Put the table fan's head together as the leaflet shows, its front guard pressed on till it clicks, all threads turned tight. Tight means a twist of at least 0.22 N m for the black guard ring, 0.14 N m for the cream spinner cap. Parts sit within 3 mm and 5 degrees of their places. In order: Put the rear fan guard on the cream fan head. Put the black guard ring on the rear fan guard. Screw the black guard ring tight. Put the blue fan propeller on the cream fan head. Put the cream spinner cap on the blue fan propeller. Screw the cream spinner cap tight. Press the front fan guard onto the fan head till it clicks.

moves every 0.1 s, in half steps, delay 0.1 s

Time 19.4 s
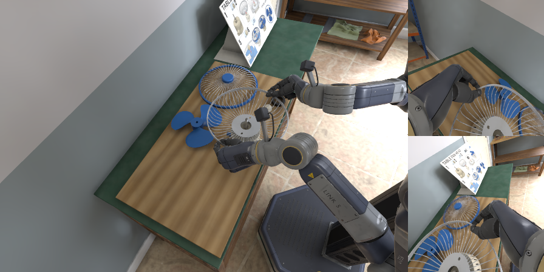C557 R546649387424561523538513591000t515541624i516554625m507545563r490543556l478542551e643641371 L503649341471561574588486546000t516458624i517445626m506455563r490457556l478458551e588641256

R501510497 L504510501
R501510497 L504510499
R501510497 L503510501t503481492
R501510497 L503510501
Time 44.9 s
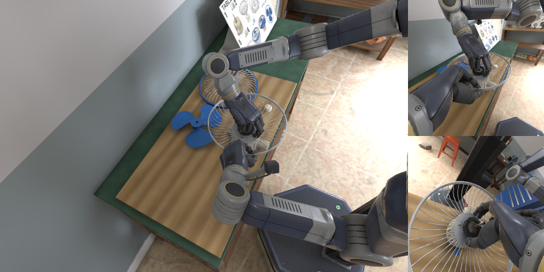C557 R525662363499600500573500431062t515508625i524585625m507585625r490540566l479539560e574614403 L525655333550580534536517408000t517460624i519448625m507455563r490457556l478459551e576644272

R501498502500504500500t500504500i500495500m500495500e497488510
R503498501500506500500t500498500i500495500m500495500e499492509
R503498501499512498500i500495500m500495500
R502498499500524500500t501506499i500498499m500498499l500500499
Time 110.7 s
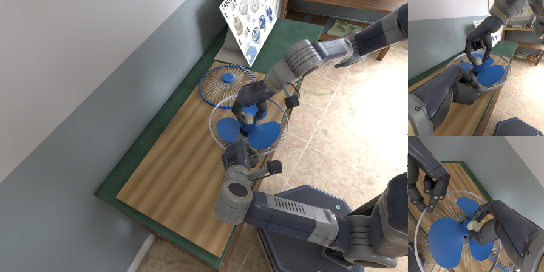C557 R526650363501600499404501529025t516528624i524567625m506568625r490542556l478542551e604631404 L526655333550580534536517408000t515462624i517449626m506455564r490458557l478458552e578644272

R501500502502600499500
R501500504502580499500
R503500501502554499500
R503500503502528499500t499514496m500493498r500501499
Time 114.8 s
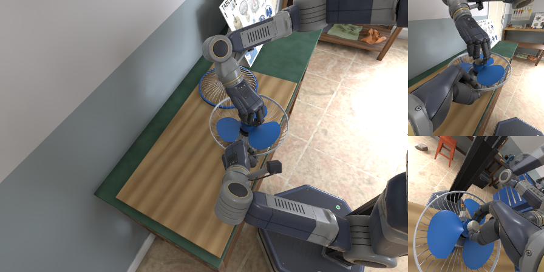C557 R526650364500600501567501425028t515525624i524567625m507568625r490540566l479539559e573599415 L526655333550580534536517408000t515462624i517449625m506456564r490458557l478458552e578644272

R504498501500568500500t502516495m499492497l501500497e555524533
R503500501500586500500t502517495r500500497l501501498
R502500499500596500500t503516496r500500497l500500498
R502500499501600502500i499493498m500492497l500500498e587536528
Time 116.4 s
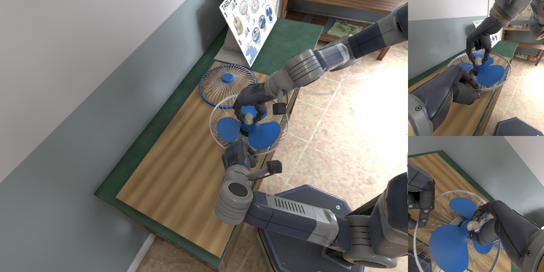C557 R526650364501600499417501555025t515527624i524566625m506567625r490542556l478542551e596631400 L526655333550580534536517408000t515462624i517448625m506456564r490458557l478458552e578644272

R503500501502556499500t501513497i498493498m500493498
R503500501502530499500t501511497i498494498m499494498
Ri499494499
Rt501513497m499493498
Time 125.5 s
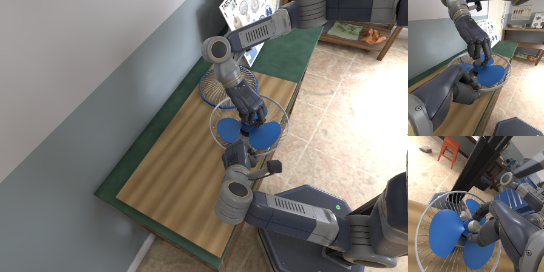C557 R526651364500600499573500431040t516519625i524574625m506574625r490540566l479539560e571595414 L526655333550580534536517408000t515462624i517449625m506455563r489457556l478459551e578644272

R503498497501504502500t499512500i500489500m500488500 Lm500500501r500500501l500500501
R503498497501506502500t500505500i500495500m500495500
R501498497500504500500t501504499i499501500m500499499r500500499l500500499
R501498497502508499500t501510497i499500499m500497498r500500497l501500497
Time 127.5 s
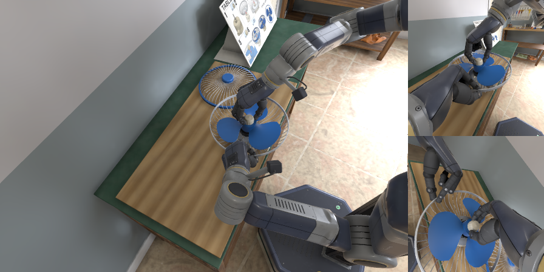C557 R526650363500600499400500502024t515528624i524567625m506568625r490542556l478541551e604622416 L526655333550580534536517408000t515463624i517449626m506455564r490457557l478459552e578644272

R501502502504604499500e428532424
R501500502502598499500
R501500502502576499500
R503500503501552497500
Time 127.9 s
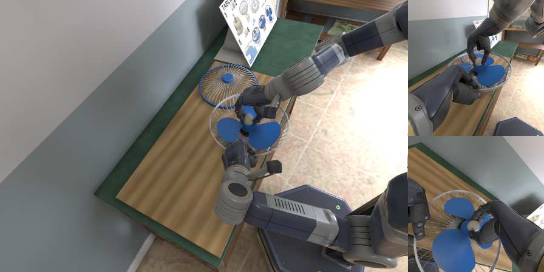C557 R526650363500600499428500569024t513528624i524566625m506568625r490542556l478541551e591628400 L526655333550580534536517408000t515462624i517449626m506455564r490457557l478459552e578644272

R503500503501528497500 Lt502491497i501508497
Rt507515496l500501500 Lt503489497i502510497
Lt503488496i502512496m500500499
Lt503486495i502513495
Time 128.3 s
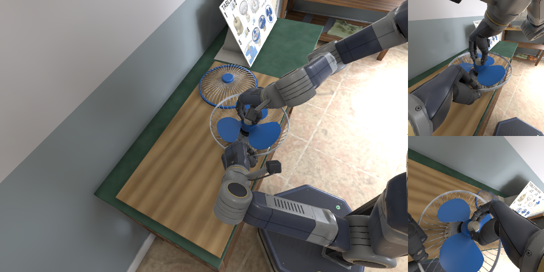C557 R526650363500600499441501581024t511528624i524566625m507568625r490542556l478541551e588628397 L526655333550580534536517408000t515462624i517449626m506455564r490457557l478459552e578644272

R503500503t505510498i499496499m500495498 Lt503491497i501509497r500499499l500500499
R504500505500498500500t501503500i500499500m500498500 Lt503490496i502511496
R504500505500496500500t500499500i500501500m500501500 Lt504488496i502512496
R504502505500490500500t500498500i500503500m500503500e505496515 Lt504486495i503514494
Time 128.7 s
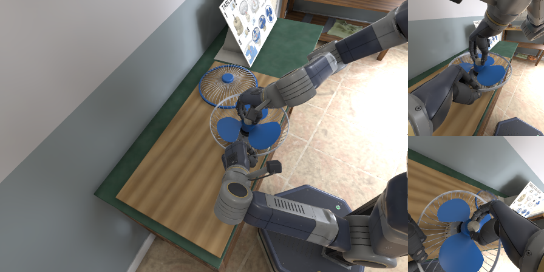C557 R526650364500600500440500580026t512526624i525566625m507568625r490542556l478542551e589628398 L526655333550580534536517408000t515461624i517448626m506455563r490457556l478459551e578644272

R503502503500478500500t499498500i500504500m500504500 Lt503492498i501510497
R503500503500458500500t499496500i500504500m500505500l500499500 Lt503493498i501508497
R504500501500438500500t501494500i499505500m500504500r500498503l501498503 Lm500500501r500501501l501500501
R504500499500424500500t503494500i499504500r500498506l500499504e555484559
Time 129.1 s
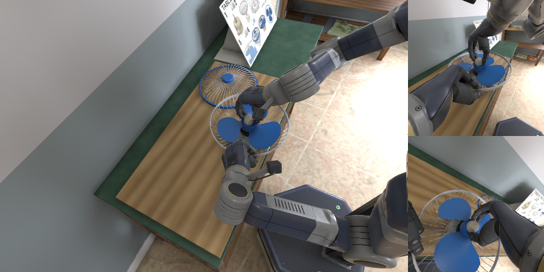C557 R526651364500600500423500564034t511522624i525571625m507572625r490542556l478541551e595628405 L526655333550580534536517408000t515463624i517449625m506455563r490457556l478459551e578644272

R504498499500416500500t503497500r500499505l501498506 Li501506498
R502498499500412500500t502500500r500500503l500499503
R501498497498412501500t501501500r500500502l500500502e545454565
R501498497498412501500r500500502l501500502
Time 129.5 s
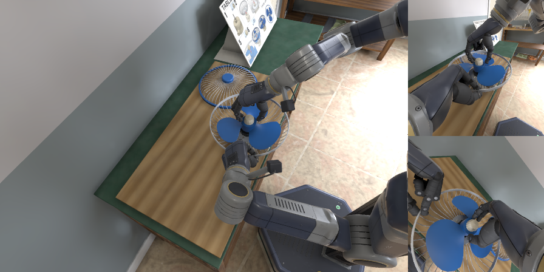C557 R526651364500600501400500505041t514519624i524574625m507574625r490541562l478539556e606620419 L526655333550580534536517408000t515463624i517449625m506455564r490457557l478459552e578644272

R502500499497412499500l501500502
R502498499497412499500r500500502
R502496499498416501500r500500502l500500502
R500496500499434503500
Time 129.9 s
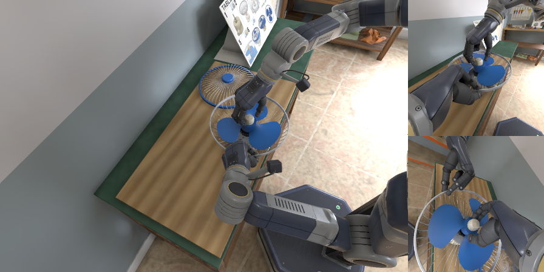C557 R527651364501600501419501442040t515519624i524574625m507574625r490541564l479539558e606607429 L526655333550580534536517408000t515463624i517449625m506455564r490457557l478459552e578644272

R499496498498456501500r500500502
R499498498498478501500
R501498497498492501500
hold
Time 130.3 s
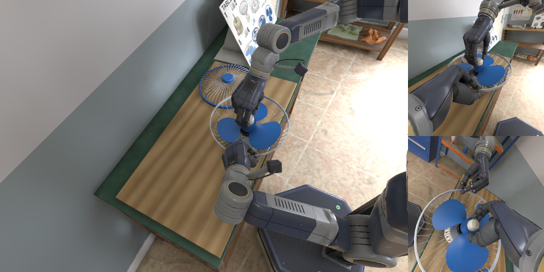C557 R526651364500600500439500421040t515519624i524574625m507574625r490541566l478539560e604605429 L526655333550580534536517408000t515463624i517449625m506455564r490457557l478459552e578644272

hold
R501500497500502500500t500505500i500496500m500495500
R501500496502504499500t500512500i500489500m500488500
R501500496502506499500t500506500i500494500m500494500e494494502
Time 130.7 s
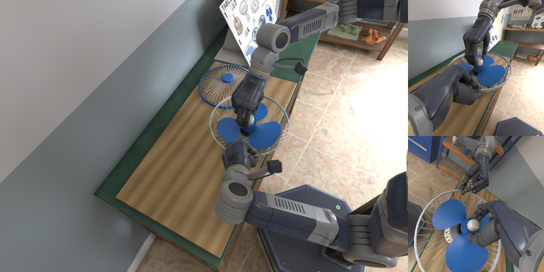C557 R526651364500600500438500421036t515521624i524572625m507572625r490541566l478539560e604605429 L526655333550580534536517408000t515463624i517449625m506455564r490457557l478459552e578644272

R501500496500506500500t501505499i500499500m499499499r500500499l501500499e499494503
R503500497500512500500t501509497i499498499m499498498r500500497l501500497
R503498497500524500500t502517495i499495498m499494497 Lt503489497i501507498
R501498496500546500500i499494498r500500497 Lt503490497i501506498
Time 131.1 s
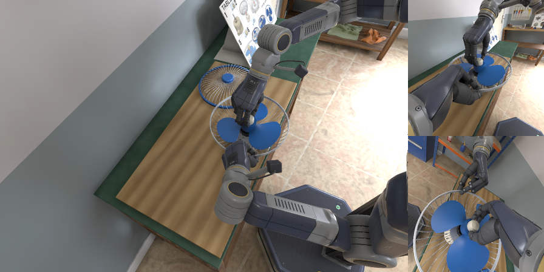C557 R526651364500600500432500427026t514527624i524568625m506568625r490540565l479539558e605605429 L526655333550580534536517408000t515463624i517449625m506455564r490457557l478459552e578644272

R501500496500566500500t503516496i499491498m500491498r500500497l501500498
R501498496500576500500t506516496m500491498l501500498 Lt503490497
R499498498502580499500r500500497l501500498 Lt502491498i500507498
R499500498502582499500t512517496i498494499m499490497r500500497l500500498
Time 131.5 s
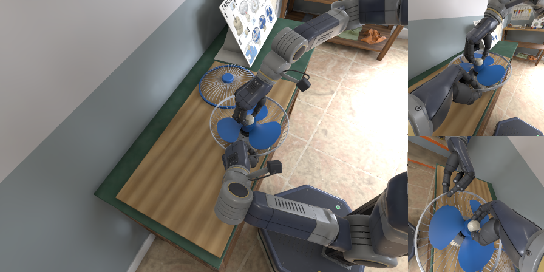C557 R526651363501600500405501468024t508528623i524566625m506568625r490540561l479539555e606614424 L526655332550580534536517408000t516462624i517448626m506455564r490457557l478459552e578644272

R501498497500582500500 Lt503491497i501508497
R501498497503582501500t514518495r500501497l500500498 Lt503491497i501507498
R500500500503580501500e447532443
R500500500502564499500 Lt504489496i501508497
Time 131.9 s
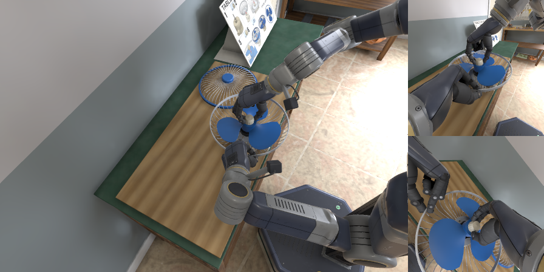C557 R526650363500600500404500528023t508528623i524566625m506567625r490541558l479539553e599624412 L526655333550580534536517408000t515463625i517449625m506455564r490457557l478459552e578644272

R501500497502544499500t515518495i498493497m500493497r500501498l500501499 Lt504490497i501507498
R501500496500524500500 Lt504489496i502509497m500500499r500500499
R502500493500508500500t516516496i498490497m500496499r500501499l500501499 Lt504485495
Lt504484494i502510496r500499499l500500499
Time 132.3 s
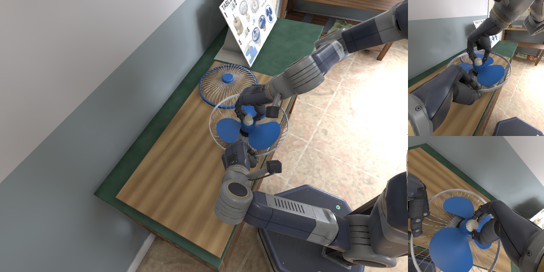C557 R526651364500600500416500554021t509530623i524568625m506564624r490542556l478540552e595626408 L526655332550580534536517408000t515464624i517450625m506455564r490457557l478459552e578644272

Ri498489497r499502499l500501499 Lt504482494i501511496
R500498494t512512497i498491498m500497499r500501499 Lt503486496i501509497
Rt503504499i499497499m500499499r500499500 L502498499t501495499i500503499r500501500l500500501
R500496494t498500500i500501500m500501500r500499500l500499501 L502496499t500501500i500499500
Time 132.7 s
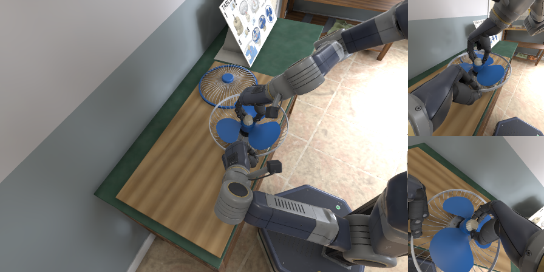C557 R526650364500600500416500554022t511529624i524568625m506565625r490543556l478541551e594625408 L526655333550580534536517408000t515463625i517450625m506455563r490457556l478459551e578644272

Rt498498500i500502500m500502500 Lt500502500i500498501
R501492496t499497500i500503500m500503500 L502492499t500503500i500497501
R501476497t500496500i500504500m500504500 L501476497t501503499i500495501
R499460504497500499500t503487500i500512500m500513500r500499502l501499502 L501462496501498502500t501512499i498482500m500501505r500501504l501502502
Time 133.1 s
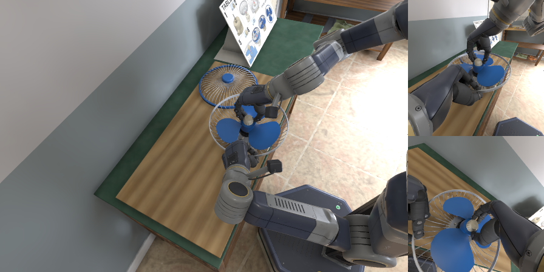C557 R526649363500600500416500554028t509527624i524571625m506568625r490542556l478540552e593625407 L526654333550580534536517408000t515467625i517448626m506455563r490458556l478459552e577644272

R491456533489504500500t504480501i500519500m500520500r500499506l501499505 L497460492503494508500t500519500i498477500m500500506l501501503
R482458562479506501500t504482500i500514500r500499505e525488529 L493462488505488513500t500518500i499477499m500500506r500501507l501502504
R475458584472508500500t503489500i500507500 L491470480507482519500t500509500i499486499m500499504r500501505l501501505
R472458593467510497500t502496500r500500502l500500502 L489478476508480521500t500501500m500501505r500501505
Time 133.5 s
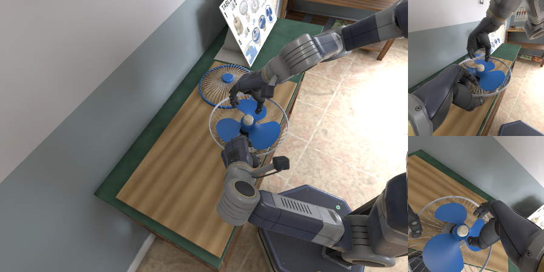C557 R523640372500599489418506557065t513508624i524588625m506587625r490541561l478539556e596622412 L524645331541582540541522412029t515484624i516425626m506455569r490459562l479461555e580644271

R471460596466512495500r500500502 L486480473508478523500r500500502l500500503
R471462596469512496500r500500502l500500502 L485482471506476523500t500499500m500501503r500500502
R472470598472516500500r500500502e509480524 L485484471506476523500i500501500l500500501
R479480599476522504500r500500502l501500502e516488520 L486486473509478524500
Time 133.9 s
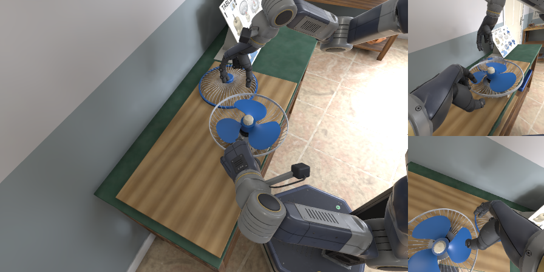C557 R516631393501593464424523560068t515505624i524588625m506589625r490541563l478539558e599619418 L520641325519585549551535421029t515484624i515422625m507456574r490460566l478461559e591642269

R489498591483526512500r500500502e529508504 L487486475509476524500
R497516580492530518500e541528489 L489486474508476523500
R505532566499530522500e552542473 L488488473508478523500
R507544555503528525500e557552458 L485490471509478524500
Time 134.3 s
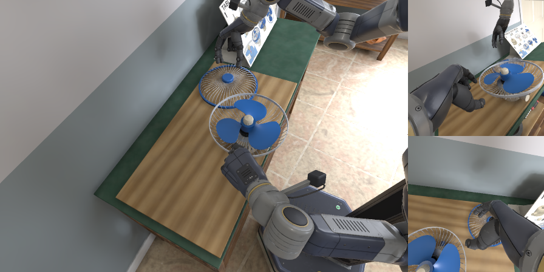C557 R513632413483588456435524572068t515505624i524588625m506589625r490541565l479539560e608623416 L516638320494583556556549433029t515484624i515423625m506456574r490460566l479461559e604637267

R508556550505526526500e558558443 L483488472509476524500
R512564549508524527500e557558428 L483490472506476523500
R512568545508524529500e553554417 L484490474506476523500
R511572543506524528500 L484490474509478524500e542468493
